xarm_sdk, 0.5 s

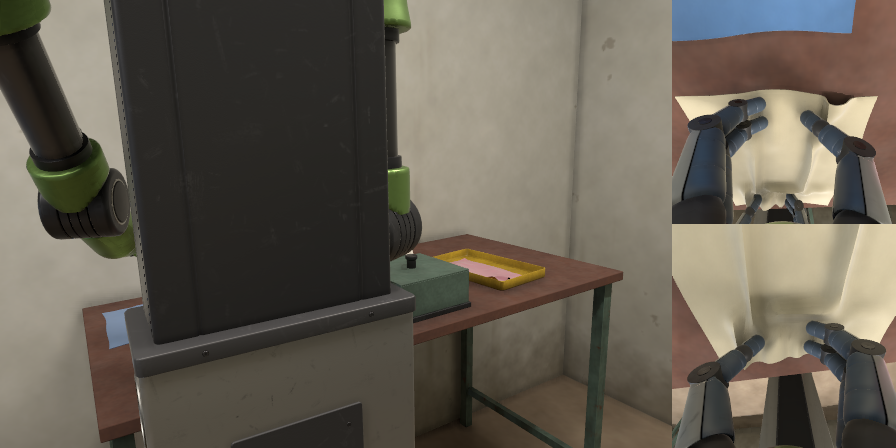R 367 -9 17, 0 -1 -100, -1 -100 1, 44, tips 0 -30 145, 12 32 146, -12 29 146. L 551 -36 18, 0 0 -100, -12 -99 0, 36, tips 0 27 146, 12 -28 147, -12 -25 146. Base. Camera -542 132 474, 88 -42 -20, -44 -90 -4
right.set_servo_cartesian([367.1, -9.1, 17.0, 179.4, -0.1, -0.8])
right.set_gripper_position(296)
right.move_thumb(0.0, -30.2, 144.9)
right.move_index(11.5, 32.1, 146.3)
right.move_middle(-11.5, 29.4, 146.0)
left.set_servo_cartesian([550.9, -35.5, 17.6, -179.8, 0.2, -7.2])
left.set_gripper_position(245)
left.move_thumb(0.0, 26.9, 145.6)
left.move_index(11.5, -28.0, 146.7)
left.move_middle(-11.5, -25.0, 146.3)
base.move(0.0, 0.0, 0.0)

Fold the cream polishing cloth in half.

right.set_servo_cartesian([367.4, -9.4, 14.4, 179.4, -0.1, -0.8])
right.set_gripper_position(212)
right.move_thumb(0.0, -22.8, 143.9)
right.move_index(11.5, 26.2, 145.7)
right.move_middle(-11.5, 22.9, 145.4)
left.set_servo_cartesian([550.7, -34.9, 16.2, -179.7, 0.3, -7.2])
left.set_gripper_position(158)
left.move_thumb(0.0, 19.7, 143.7)
left.move_index(11.5, -21.6, 145.4)
left.move_middle(-11.5, -21.2, 145.3)
base.move(0.0, 0.1, 0.0)
